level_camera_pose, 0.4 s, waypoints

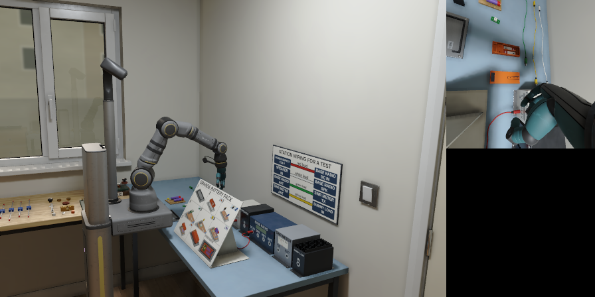R -10 552 1849, -10 82 -56, 32 56 77, 15, tips 14 20 91, 14 60 92, 6 36 62. Base. Camera 760, 0 18 98, 100 -2 0
R498638712490582444532556577015t500500500i500500500m500500500 B500500500

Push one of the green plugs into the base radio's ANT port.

R494655752503594467572521566015m500501499
